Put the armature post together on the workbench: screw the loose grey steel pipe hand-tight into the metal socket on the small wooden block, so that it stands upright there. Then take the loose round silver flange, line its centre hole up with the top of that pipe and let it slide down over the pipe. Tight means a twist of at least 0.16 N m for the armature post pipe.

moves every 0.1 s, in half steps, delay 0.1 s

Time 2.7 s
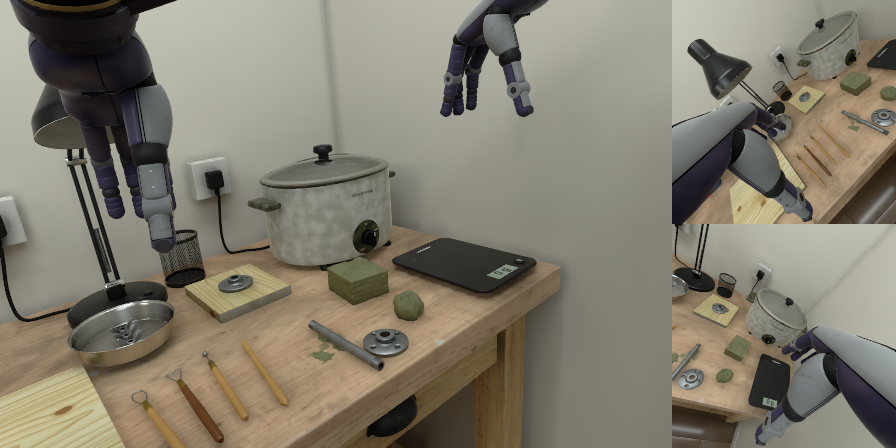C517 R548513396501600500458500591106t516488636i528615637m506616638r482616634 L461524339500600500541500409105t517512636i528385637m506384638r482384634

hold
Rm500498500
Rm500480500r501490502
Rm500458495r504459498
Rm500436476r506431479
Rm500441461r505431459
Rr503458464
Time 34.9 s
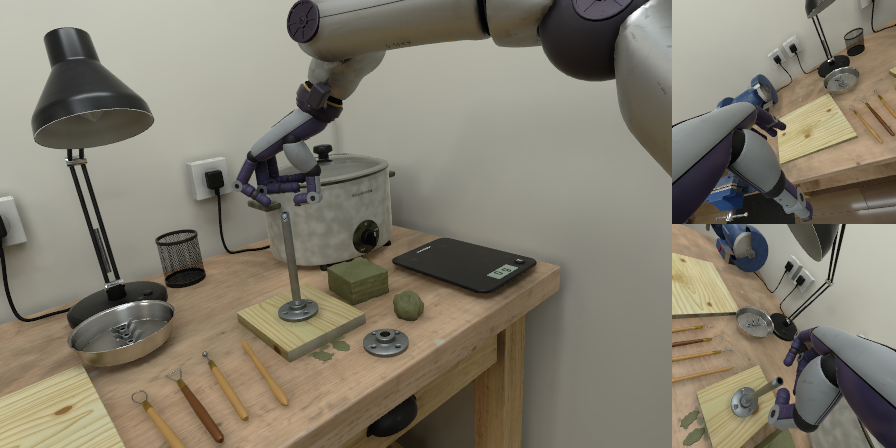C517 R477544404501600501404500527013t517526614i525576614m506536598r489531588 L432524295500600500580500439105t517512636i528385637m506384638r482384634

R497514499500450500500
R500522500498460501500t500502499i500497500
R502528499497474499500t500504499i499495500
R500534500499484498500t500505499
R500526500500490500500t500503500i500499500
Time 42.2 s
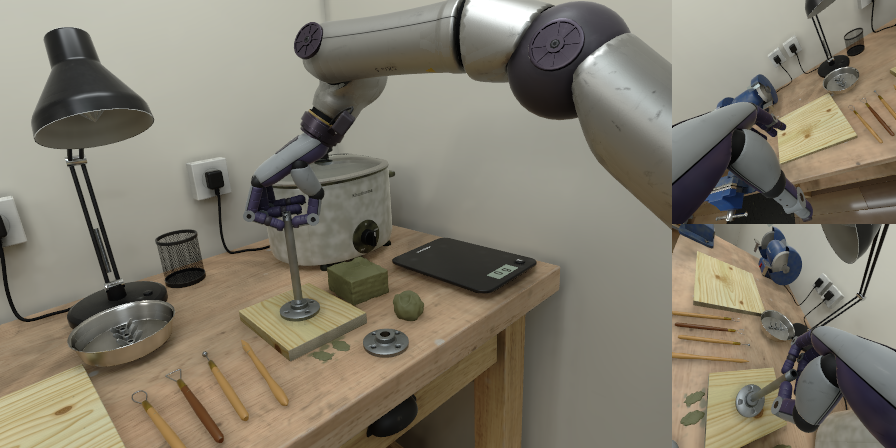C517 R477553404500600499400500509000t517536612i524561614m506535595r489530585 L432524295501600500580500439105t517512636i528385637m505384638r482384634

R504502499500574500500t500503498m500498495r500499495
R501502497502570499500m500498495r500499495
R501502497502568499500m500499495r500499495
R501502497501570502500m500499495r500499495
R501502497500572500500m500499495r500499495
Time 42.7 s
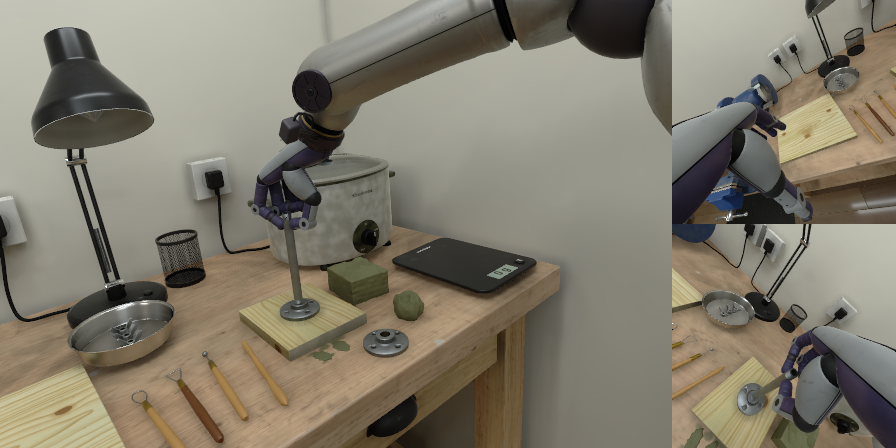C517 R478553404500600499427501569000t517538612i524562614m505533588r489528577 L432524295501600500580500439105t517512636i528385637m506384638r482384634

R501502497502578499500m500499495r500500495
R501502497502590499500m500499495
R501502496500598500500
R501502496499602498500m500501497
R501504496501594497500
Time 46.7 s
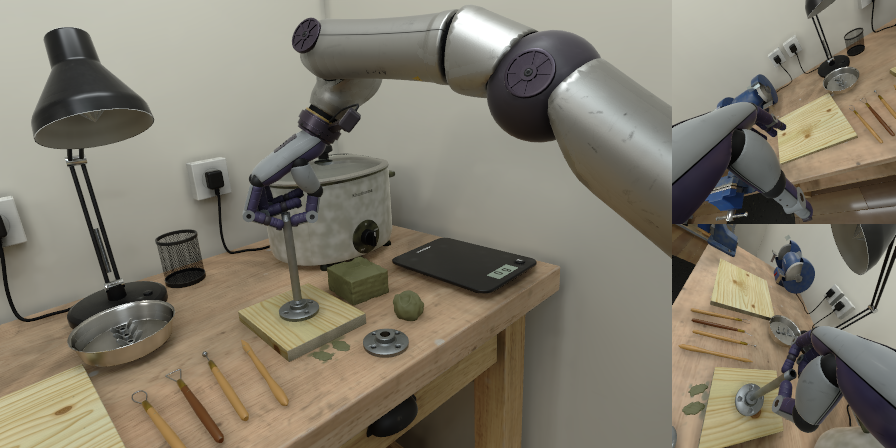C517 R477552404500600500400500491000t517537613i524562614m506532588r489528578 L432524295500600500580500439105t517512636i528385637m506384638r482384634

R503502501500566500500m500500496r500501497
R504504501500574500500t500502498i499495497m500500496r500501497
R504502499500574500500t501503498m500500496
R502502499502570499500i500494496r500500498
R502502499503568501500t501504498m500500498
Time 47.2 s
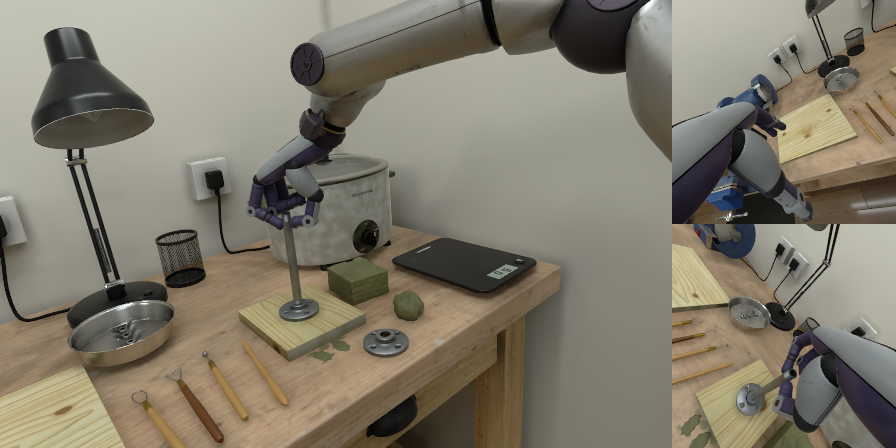C517 R478553404501600499413501549000t517537612i524562614m506532582r489528572 L432524295501600500580500439105t517512636i528385637m505384638r482384634

R501502497501572502500m500500498
R501504497500576500500r500500499
R501504497501582497500
R503504497501592497500
R502504499499600498500
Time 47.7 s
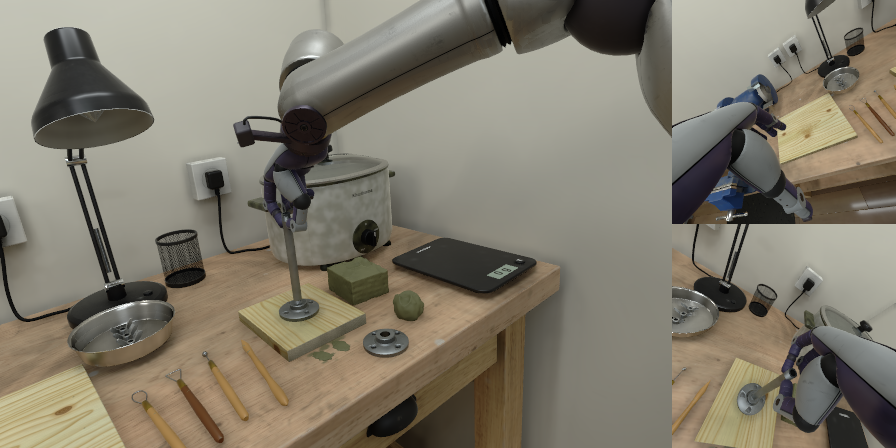C517 R478552404500600499466501594000t517539612i524563614m505532579r489528571 L432524295500600500580500439105t517512636i528385637m505384638r482384634

R501504497499602498500
R501504497501590497500
R501504497501566496500
R501504497499542496500t501502499i500496498
R503504497499524498500t500501500i500499500
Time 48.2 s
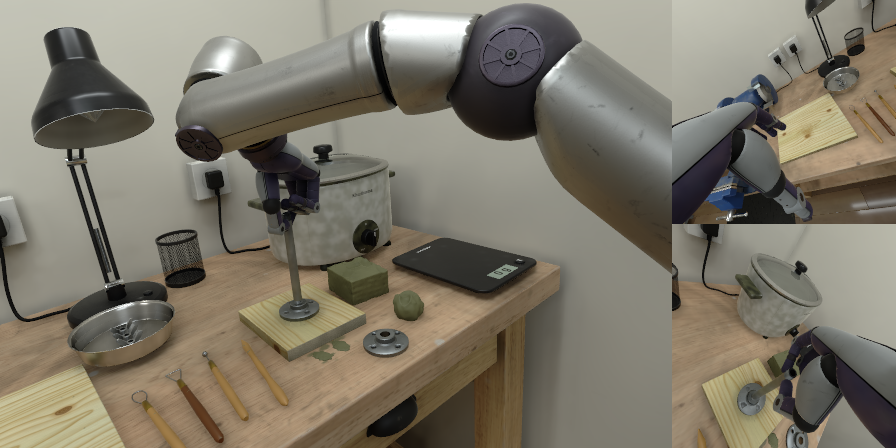C517 R478552403499600500546500589000t517538613i524562614m505532579r489528571 L432524295500600500580500439105t517512636i528385637m506384638r482384634

R504504499499512498500t500499500i500501500
R502504499499502498500t500498500i500502500
R500504500499488498500t500497500i500502499
R501500502499470498500t500497500i500503500
R501496504499448498500t500496501i500505500m500501507r500500506
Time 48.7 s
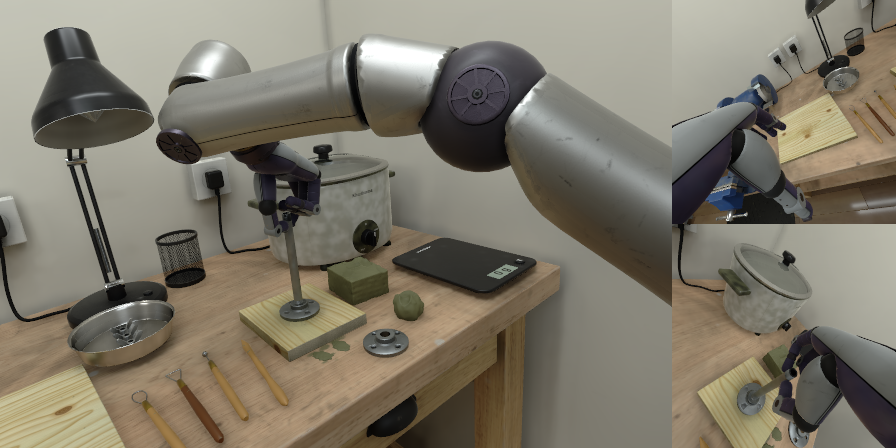C517 R478553403500600501552500585000t517537613i524565614m506532579r489528571 L432524295500600500580500439105t517512636i528385637m505384638r482384634

R501496504500422500500t500497500m500502512r500501510
R501496502499404503500m500502513r500501512
R501496502499398503500m500503512r500502510
R499498503501404502500m500503508r500502507
R499498503501414502500m500502504r500501505
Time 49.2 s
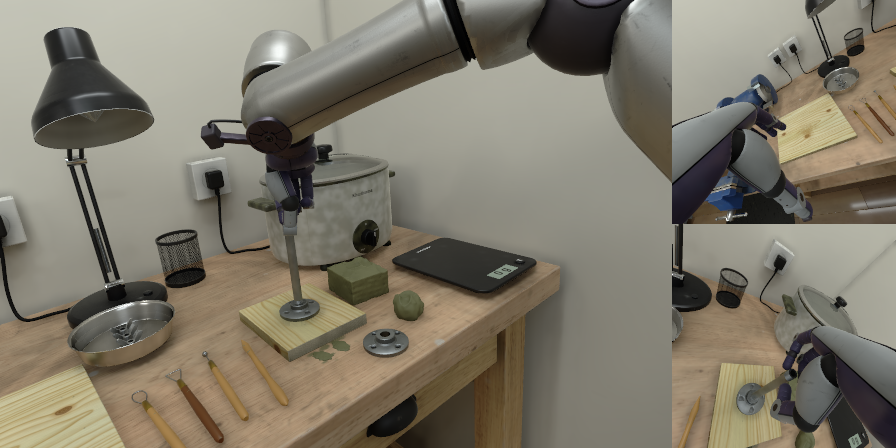C517 R478552404501600500481501598003t517533613i525570614m506534592r489529583 L432524295501600500580500439105t517512636i528385637m505384638r482384634

R497498503501420502500m500502505r500501503
R497498503501426502500
R498500505500430500500m500502504
R499500503500430500500m500501503
R498500501500426500500m500500501
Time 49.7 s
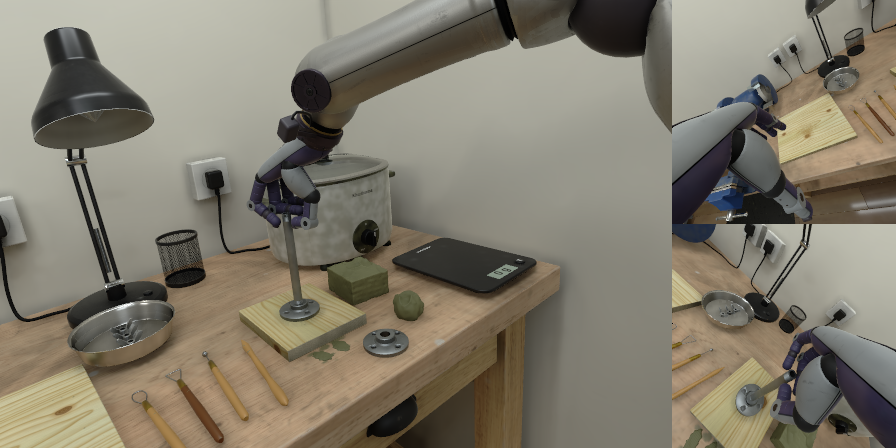C517 R478552404501600500419500559004t517533613i525570614m506537599r489531588 L432524295501600500580500439105t517512636i528385637m505384638r482384634

R497498499500422500500m500499499
R496500499500426500500t500505500i499495500m500499498
R497500499500440500500
R499504498497460499500i499495500
R501504497497476499500t500498500i499495500
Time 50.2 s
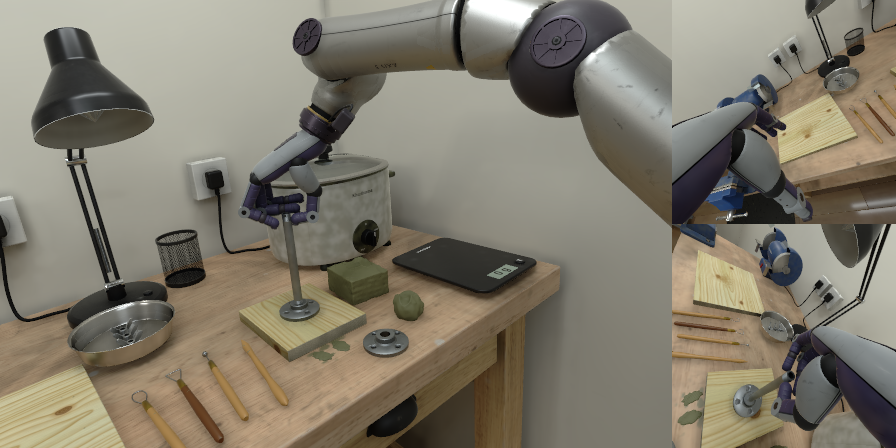C517 R477552404500600501400500497000t517535613i524566614m506536599r489531588 L432524295500600500580500439105t517512636i528385637m505384638r482384634

Ri499495500
R502502499499500498500i499495500
R503504501499514498500t500501499i500499498m500500499
R503504501500530500500t501504498i500498497m500499496r500499497
R503502501500548500500t501506497i500496496m500498495r500498495
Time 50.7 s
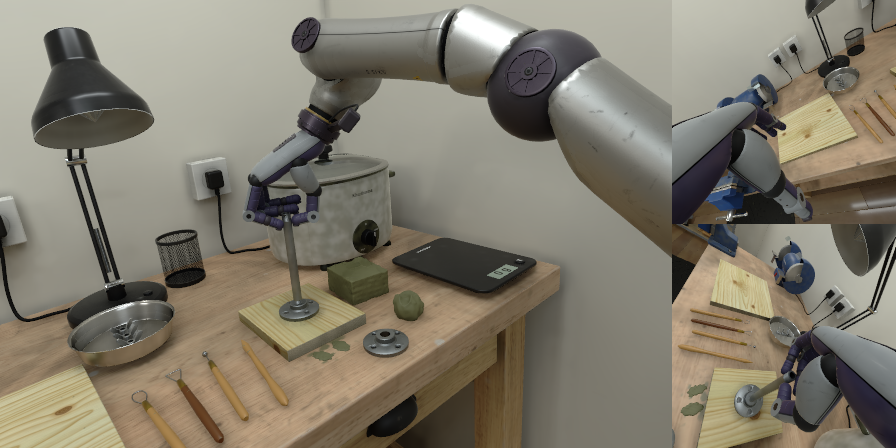C517 R476552404500600500400500490000t517534613i524561614m505536599r489531588 L432524295500600500580500439105t517512636i528385637m505384638r482384634

R504500501497566499500m500498495
R504502501500574500500t500505498i499494497m500498495r500499495
R504502501502574499500m500498495r500499495
R504502499500572500500m500498495r500499495
R501502497501570502500m500498495r500499495
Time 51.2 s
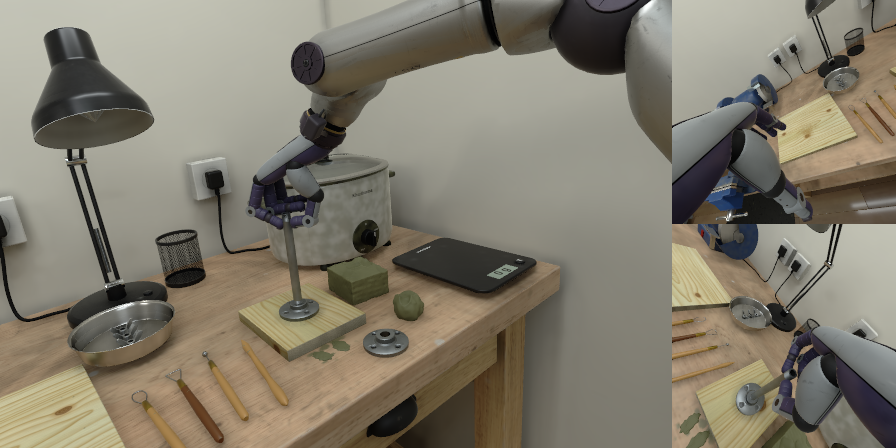C517 R478553404501600500412501548000t517538613i524562614m506533591r489529581 L432524295501600500580500439105t517512636i528385637m505384638r482384634

R501502497503572501500m500499495r500499495
R501502497500576500500m500499495r500499495
R501504497500580500500m500499495r500500495
R501504497501590497500
R501504497501600497500m500500496r500501497
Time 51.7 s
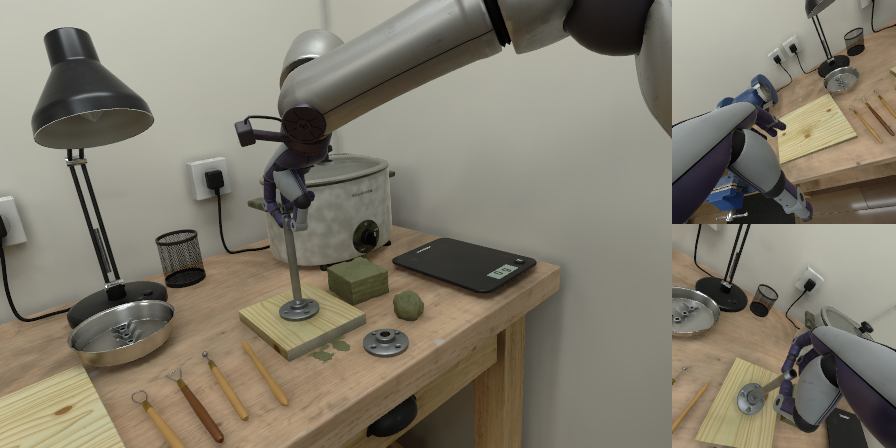C517 R478552404500600499464501593000t517538613i524562614m505531583r489527573 L432524295500600500580500439105t517512636i528385637m505384638r482384634

R501504497501602497500
R502504495499592498500
R502504495499570498500
R501504497501544497500t501502499i500496498
R499504498501526497500t500501500i500499500
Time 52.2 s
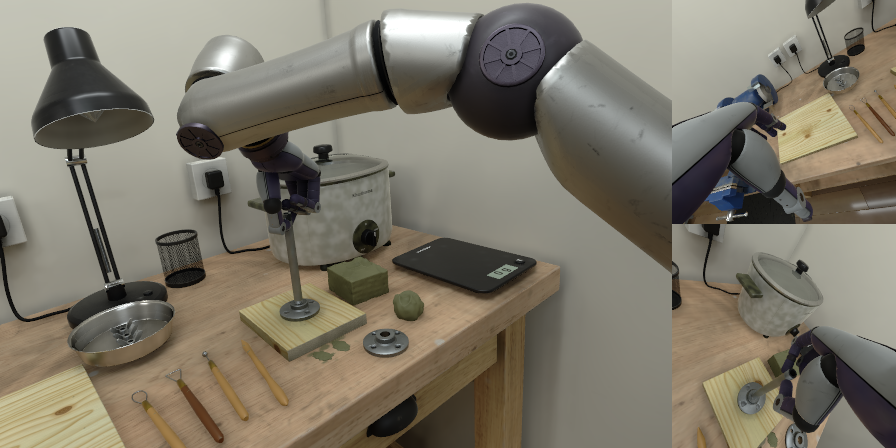C517 R478552403499600499545501589000t517538613i524562614m506531580r489528571 L432524295500600500580500439105t517512636i528385637m505384638r482384634

Rt500499500i500501500
Rt500498501i500501500
R500502500499490498500t500497501i500502499
R500500500499472498500t500497500i500503500
R501498502500452500500t500496499i500506500m500501506r500500505
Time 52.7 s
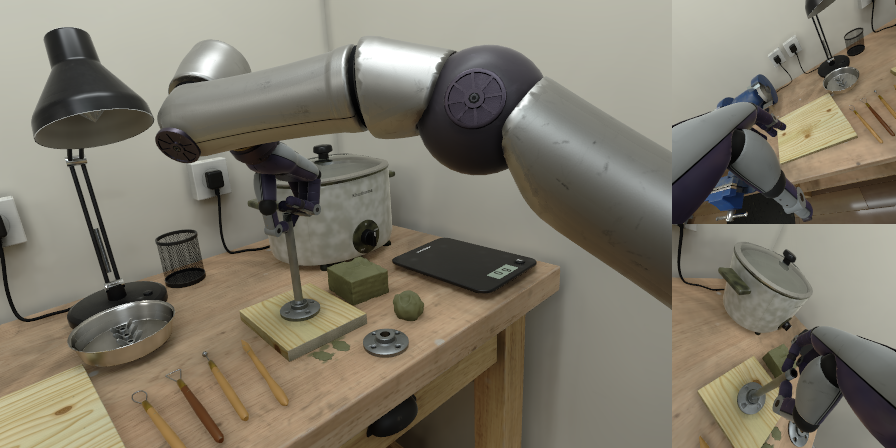C517 R478553403500600500552500585000t517537614i524564614m506531579r489528571 L432524295500600500580500439105t517512636i528385637m506384638r482384634

R501496504501426502500t500497500m500502510r500501510
R501496504501406502500t500498500i500503500m500504512r500501510
R499496503501400502500m500503510r500502510
R499498503501402502500m500503509r500502508
R497498503501410502500
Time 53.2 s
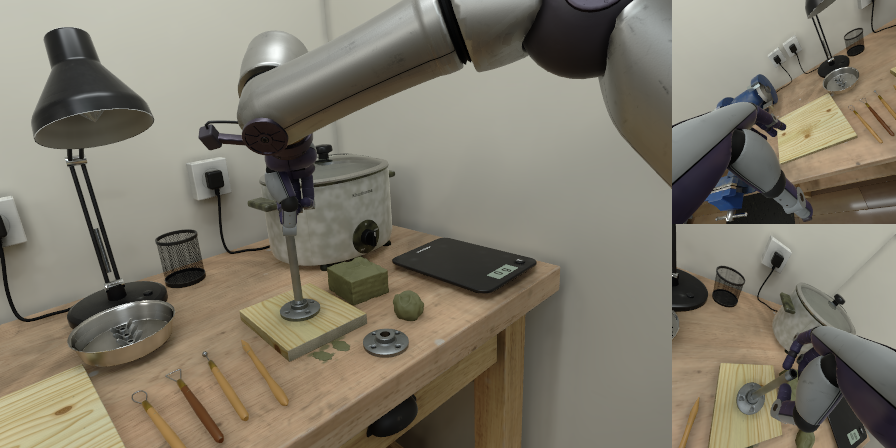C517 R478552404501600499484501599003t517533613i525570615m506534591r489529582 L432524295501600500580500439105t517512636i528385637m505384638r482384634

R497498503501418502500i500499500m500502506r500501503
R497498503501424502500m500502505r500500502
R497498503501430502500m500502505
R497500503500432500500
R498500501500426500500
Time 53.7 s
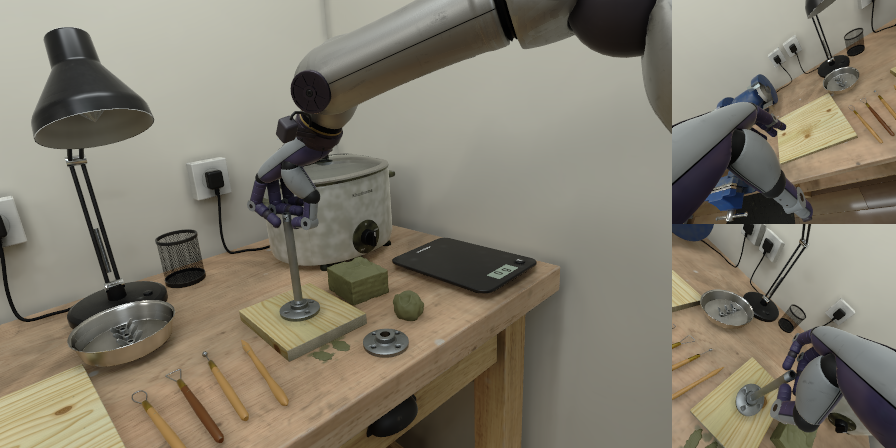C517 R478552404501600500420500560004t517532613i525569614m506537600r489531588 L432524295501600500580500439105t517512636i528385637m506384638r482384634

R497500499500420500500m500499498
R497500499500424500500t500505500i499495500
R497500499498442501500
R499502498498458501500i499495500m500500499
R499502498499474498500t500498499i499495499m500500499
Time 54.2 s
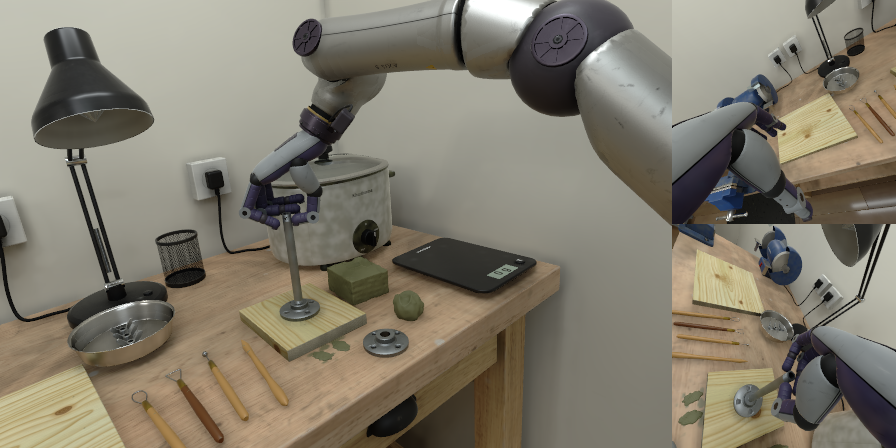C517 R477552404500600501400500498000t517535613i524565615m505537600r489531588 L432524295500600500580500439105t517512636i528385637m506384638r482384634

R502502499499488498500i499495499
R502502499i499495500
Rt500500499i500500499
Rt501503499i500498498m500499498r500500497
Rt501506498i500496496m500498495r500498495
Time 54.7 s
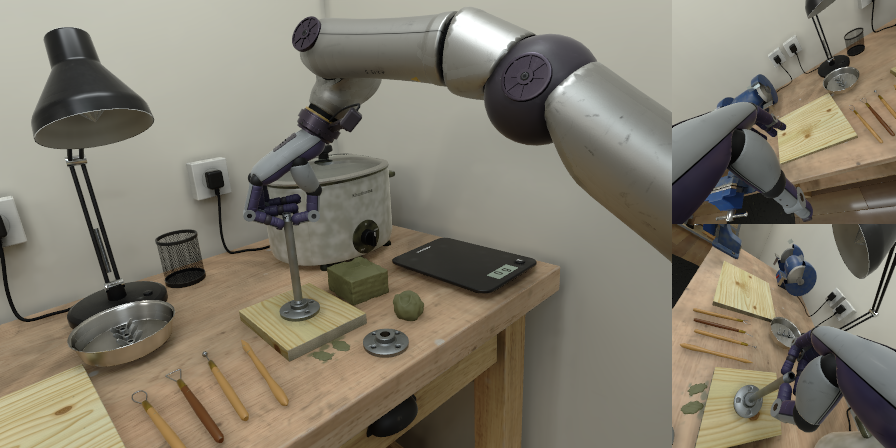C517 R476552404500600501401500485000t517533612i524560614m505537599r489531588 L432524295500600500580500439105t517512636i528385637m506384638r482384634

Rt501506498m500498495
Rt500503499m500498495r500499495
R500502500498502501500m500498495r500499495
R500504500497506499500t500502498m500498495r500499495
R500504500497520499500t500503498i499494496m500498495r500499495
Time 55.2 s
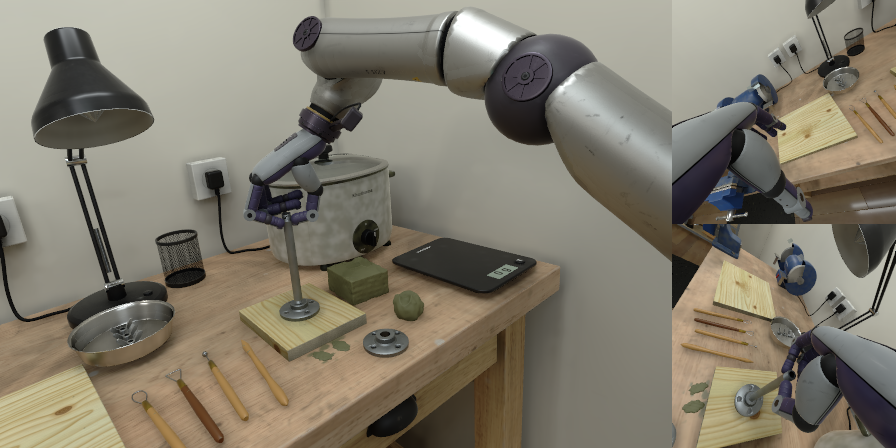C517 R477552404500600500401500486000t517537612i524561614m505534592r489529581 L432524295500600500580500439105t517512636i528385637m505384638r482384634

R500504500500536500500m500499495r500499495
R501506502500554500500m500499495r500499495
R503506501500570500500m500499495r500500495
R503506501500576500500m500499495r500500496
R502506499500572500500
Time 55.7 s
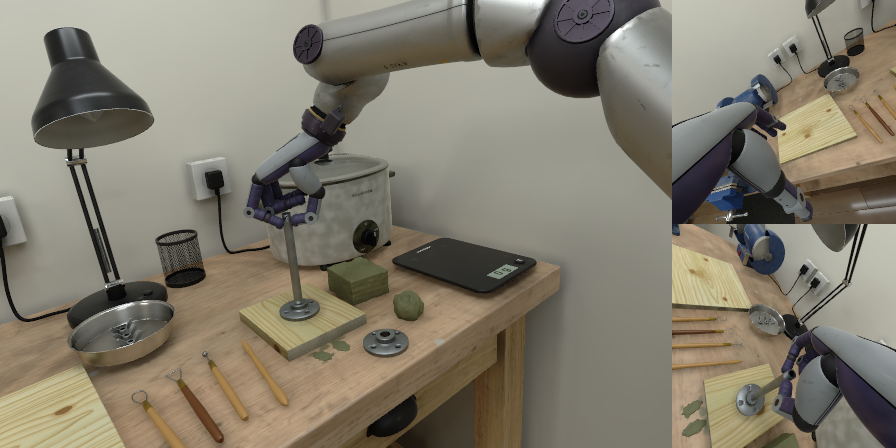C517 R477552404500600499404501527000t518538612i524562614m505532584r489527574 L432524295501600500580500439105t517512636i528385637m506384638r482384634

R502506499500570500500m500500497r500500498
R501506497502568499500
R501506497502572499500
R503506497500574500500
R503506497500582500500
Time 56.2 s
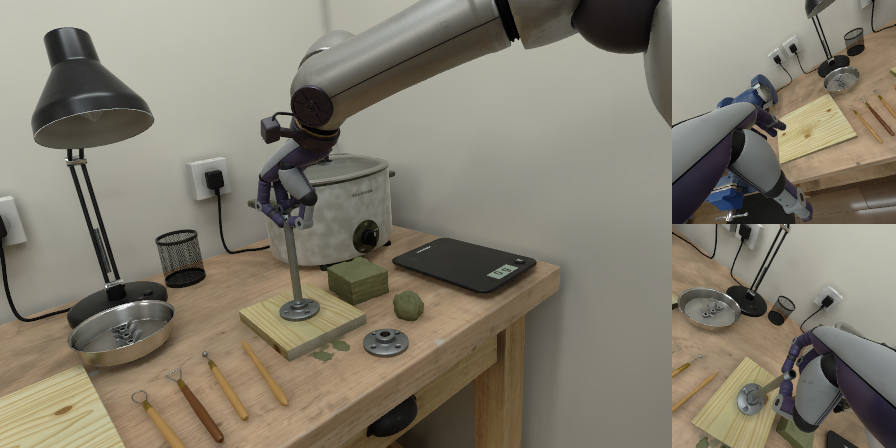C517 R478552404500600499442501581000t517538612i524562614m506531580r489528570 L432524295501600500580500439105t517512636i528385637m506384638r482384634

R503506497502592499500
R501506497501598497500
R501506497499602498500
R501508496499586498500
R501508496501562497500t501501499m500501499
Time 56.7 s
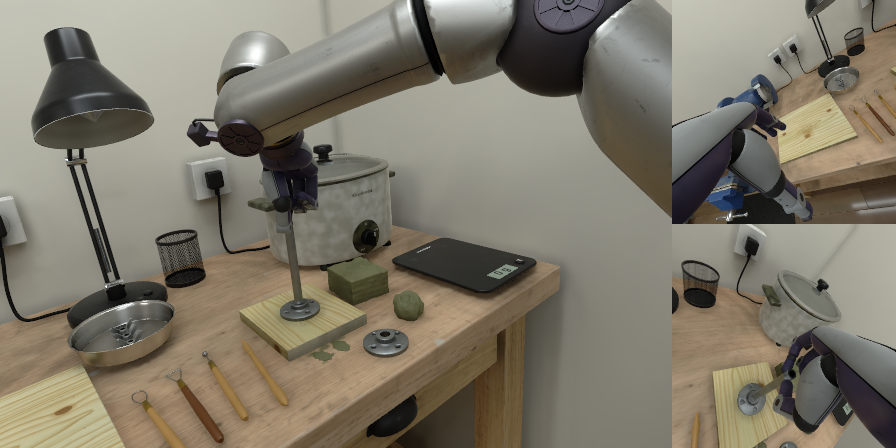C517 R478552404498600499525501597000t517538612i524562614m506531580r489528570 L432524295500600500580500439105t517512636i528385637m506384638r482384634

R501508497501538497500t500501500i500497499m500500499
R501508497499520496500t499500500i500501500m500500501
R501506497t500499500m500500501
R501506497499500498500t500498500i500502500
R500502500500484500500t500497501i500502500
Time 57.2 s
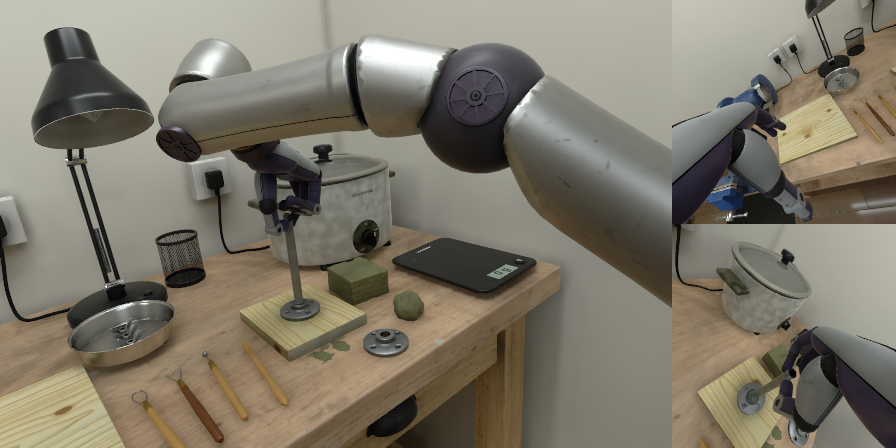C517 R479553403499600500555500583000t517538612i524564614m505531580r489528570 L432524295500600500580500439105t517512636i528385637m506384638r482384634

R501498502500466500500t500496501i500503500
R501494504502444499500t500497500i500505500m500501508r500501508
R499496504503418501500m500502512r500501510
R499496503501402502500t500499500i500502500m500502513r500502513
R499496503499400503500m500503510r500502510
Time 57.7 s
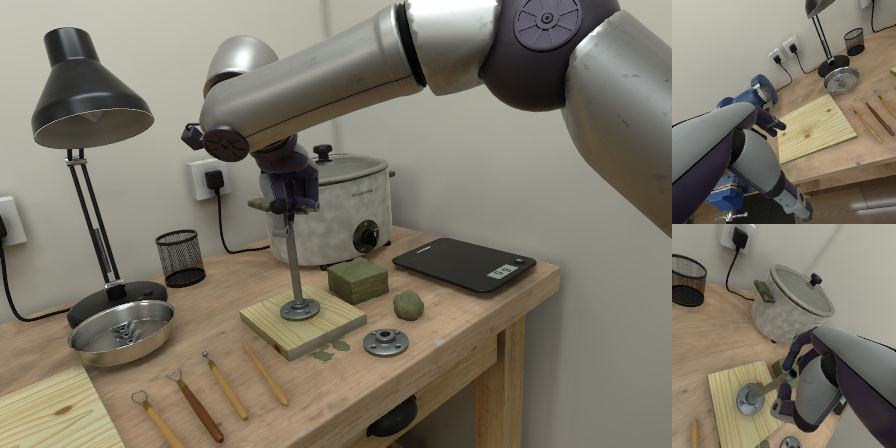C517 R479553404500600500515500599001t517533612i525569614m505532587r489528577 L432524295501600500580500439105t517512636i528385637m506384638r482384634

R499496503501406502500m500501504r500502507
R497498503501416502500m500502505r500501504
R497498503501422502500m500502504
R498498505501428502500m500503505
R498498505501430502500
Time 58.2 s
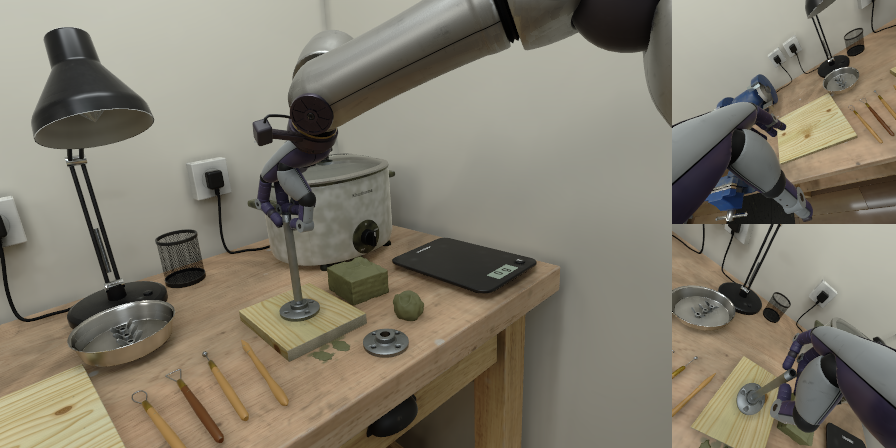C517 R478552404500600500436501577003t517533613i525569614m505535597r489530587 L432524295501600500580500439105t517512636i528385637m506384638r482384634

R497500503500432500500
R498500501500428500500m500500499
R496500499500420500500m500499499
R495500498500428500500t500505500i499495500
R497502497498442501500
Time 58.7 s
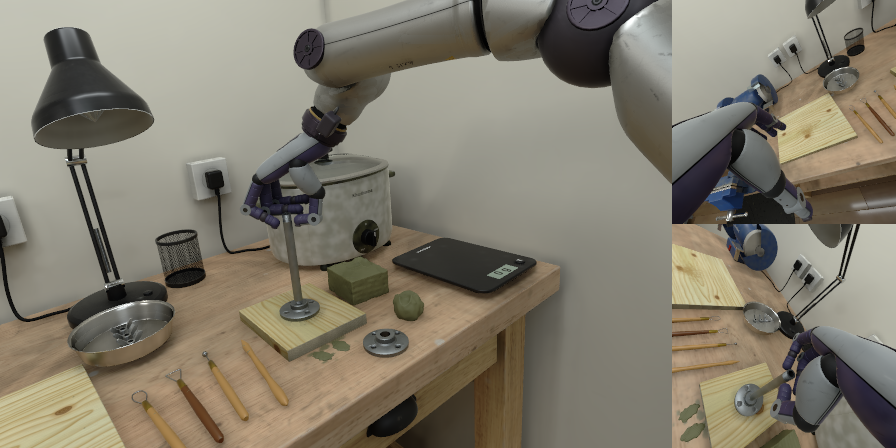C517 R477552405500600500402500519004t517533613i525569614m506537599r489530588 L432524295500600500580500439105t517512636i528385637m506384638r482384634

R501502497497462499500i499495500
R500502500497478499500t500498500i499495500
Ri500495500
R502504499499500498500i500495500
R504504499499514498500t500502499i500499498m500500499
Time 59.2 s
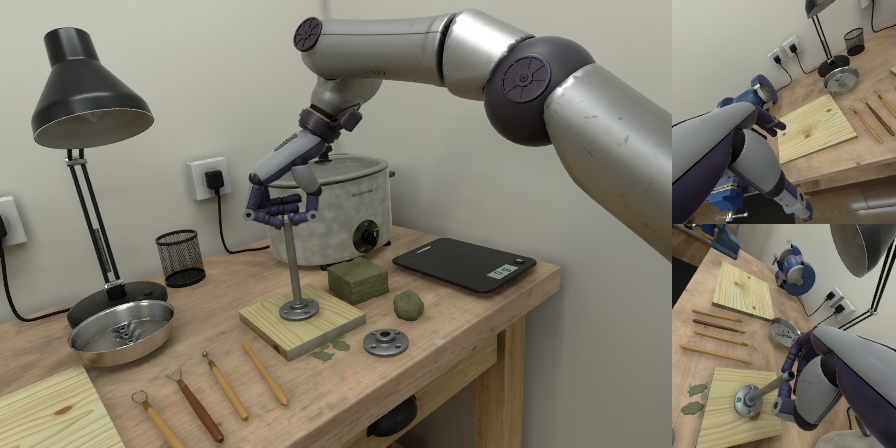C517 R476552404499600500401499486000t517534613i524562615m506536599r489530588 L432524295500600500580500439105t517512636i528385637m505384638r482384634

R503504501499532498500t501504498i500498497m500498495r500499496
R503502501500550500500t501506497i500496496r500498495
R504502501500566500500t501505498m500498495r500499495
R504502501500576500500m500498495r500499495
R504502499500574500500t500503498m500498495r500499495
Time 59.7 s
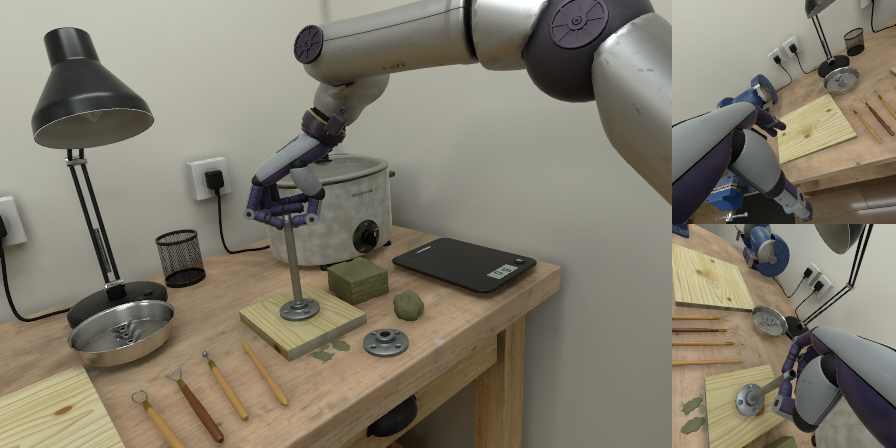C517 R477553404500600499403500522000t518537612i524562613m505534594r489529583 L432524295501600500579500439105t517512636i528385637m505384638r482384634

R501502497500570500500m500498495r500499495
R501502497500570500500t500502498m500499495r500499495
R501502497500570500500m500499495r500499495
R501502497502574499500m500499495r500499495
R501502497502580499500m500499495r500500496
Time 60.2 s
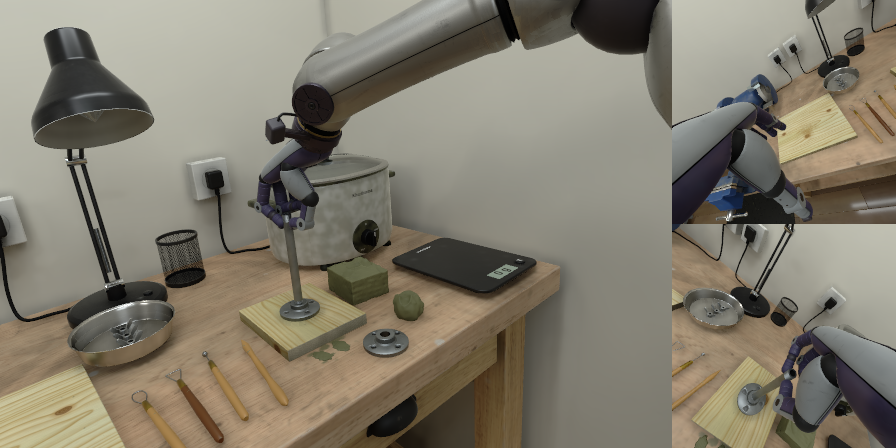C517 R478553404500600498438501579000t517538612i524562614m505532586r489527575 L432524295501600500580500439105t517512636i528385637m506384638r482384634

R501504497502590499500
R501504497502596499500m500500496r500501498
R501504496499602498500
R501504496499594498500
R501504496501570497500
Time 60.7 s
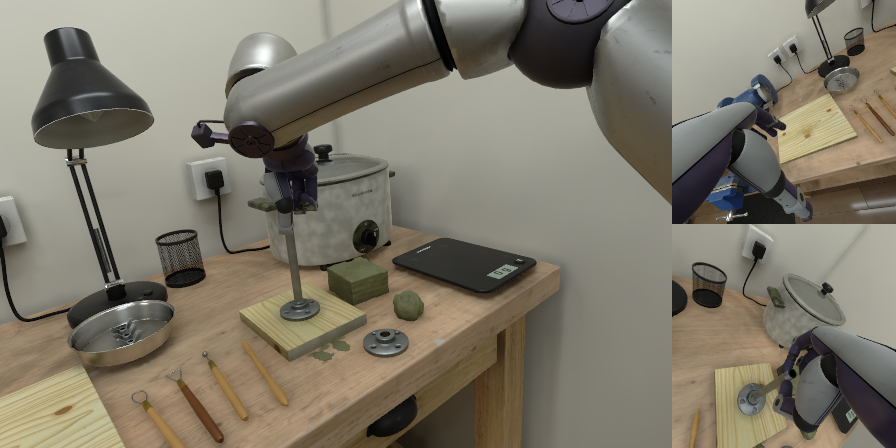C517 R478553404498600499519501598000t517538612i524562614m505531580r489528571 L432524295500600500580500439105t517512636i528385637m505384638r482384634

R501504497501544496500t501501499i500497498
R501504497499526496500t500501500i500499500
R501504497499512498500t500499500i500501500
R501504497499502498500t500498501i500501500
R502502499499490498500t500497502i500502500
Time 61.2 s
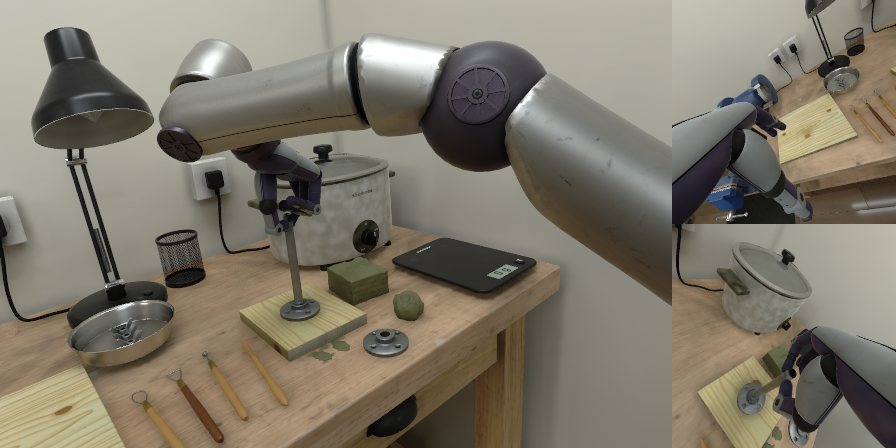C517 R479552403499600500555500584000t517538613i524563614m506531579r489528571 L432524295500600500580500439105t517512636i528385637m506384638r482384634

R501498502500472500500t500497500i500503499
R501496502500450500500t500497500i501504500
R499496504503426501500m500500501r500500501
R499496504501408502500t500498499i500503500m500502510r500501509
R499496503501400502500m500502513r500501512
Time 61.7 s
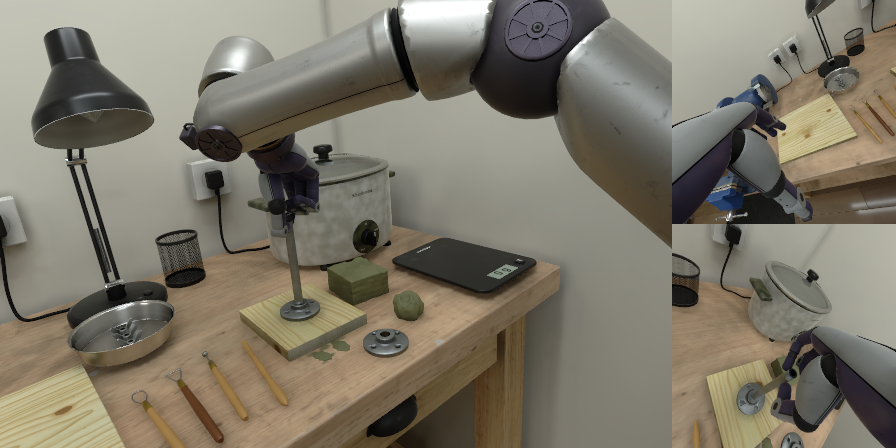C517 R478553404500600500521500598000t517534613i525568614m505531579r489528571 L432524295501600500580500439105t517512636i528385637m506384638r482384634

R499498503501404502500i500501500m500504514r500501512
R499496503501412502500m500503510r500502509
R497496503501422502500t500500501m500502504
R497498503501428502500m500502504
R498500505501430502500m500502503
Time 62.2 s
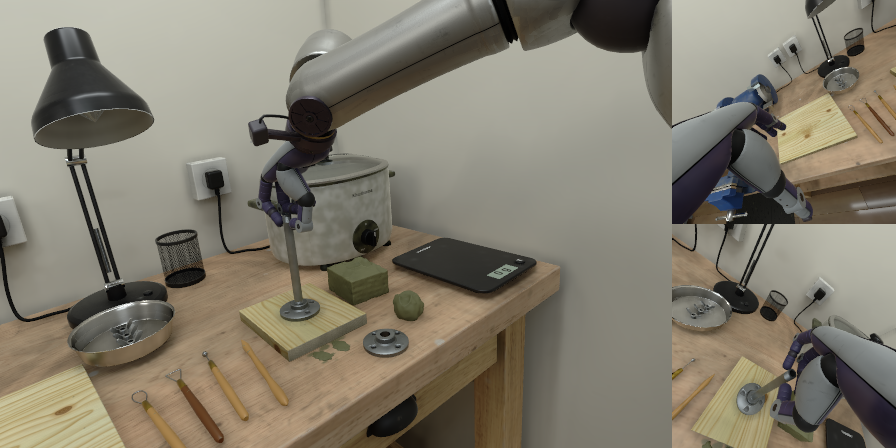C517 R478552404501600500439501579003t517532612i525570614m506535595r489530586 L432524295501600500580500439105t517512636i528385637m506384638r482384634

R499500503500432500500
R499500503500428500500
R496500499500422500500r500500501
R496500499500422500500t500504500i500497501
R497500499498436501500t500505500i500495501
